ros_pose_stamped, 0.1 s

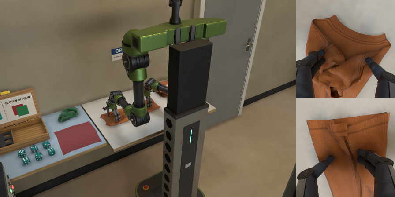R 492 -83 820, -1 1 -100, -100 0 1, 56, tips 0 -37 145, 12 36 147, -12 36 146. L 471 235 819, 0 0 -100, 98 21 0, 99, tips 0 59 146, 12 -58 147, -12 -58 147. Base. Camera -1080 842 1981, 73 -44 -52, -52 -85 -1
right_pose: {position: {x: 0.4920, y: -0.0830, z: 0.8199}, orientation: {x: -0.706, y: 0.708, z: 0.006, w: 0.002}}
right_gripper: {position: 0.0557}
right_thumb: {thumb_x: 0.0000, thumb_y: -0.0369, thumb_z: 0.1455}
right_index: {index_x: 0.0115, index_y: 0.0358, index_z: 0.1465}
right_middle: {middle_x: -0.0115, middle_y: 0.0359, middle_z: 0.1463}
left_pose: {position: {x: 0.4707, y: 0.2347, z: 0.8194}, orientation: {x: 0.629, y: 0.777, z: -0.001, w: 0.000}}
left_gripper: {position: 0.0994}
left_thumb: {thumb_x: 0.0000, thumb_y: 0.0587, thumb_z: 0.1459}
left_index: {index_x: 0.0115, index_y: -0.0579, index_z: 0.1470}
left_middle: {middle_x: -0.0115, middle_y: -0.0578, middle_z: 0.1469}
base: {forward: 0.0000, left: 0.0000, turn_left: 0.000}

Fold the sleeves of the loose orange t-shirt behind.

right_pose: {position: {x: 0.4897, y: -0.0833, z: 0.8173}, orientation: {x: -0.706, y: 0.708, z: 0.008, w: -0.003}}
right_gripper: {position: 0.0663}
right_thumb: {thumb_x: 0.0000, thumb_y: -0.0439, thumb_z: 0.1455}
right_index: {index_x: 0.0115, index_y: 0.0438, index_z: 0.1465}
right_middle: {middle_x: -0.0115, middle_y: 0.0430, middle_z: 0.1473}
left_pose: {position: {x: 0.4724, y: 0.2353, z: 0.8168}, orientation: {x: 0.629, y: 0.777, z: -0.002, w: -0.004}}
left_gripper: {position: 0.1061}
left_thumb: {thumb_x: 0.0000, thumb_y: 0.0627, thumb_z: 0.1459}
left_index: {index_x: 0.0115, index_y: -0.0605, index_z: 0.1476}
left_middle: {middle_x: -0.0115, middle_y: -0.0615, middle_z: 0.1469}
base: {forward: -0.0001, left: 0.0001, turn_left: 0.000}
